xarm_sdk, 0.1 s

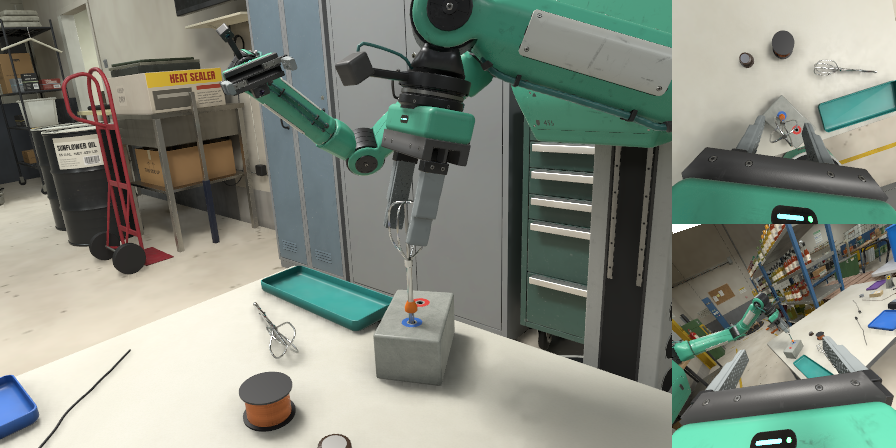R 619 -345 331, 30 95 -7, 91 -31 -27, 110. L 725 140 169, 25 -9 -97, -36 -93 -1, 55. Camera 1069 521 329, -53 -79 -29, -81 58 -9
right.set_servo_cartesian([618.8, -344.9, 331.3, -104.1, -73.6, -4.2])
right.set_gripper_position(850)
left.set_servo_cartesian([724.8, 139.7, 168.6, -179.7, -15.2, -20.9])
left.set_gripper_position(428)

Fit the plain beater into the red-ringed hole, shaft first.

right.set_servo_cartesian([618.5, -345.0, 331.5, -104.3, -73.6, -4.1])
left.set_servo_cartesian([715.3, 142.4, 199.6, -179.8, -15.8, -21.4])
left.set_gripper_position(467)
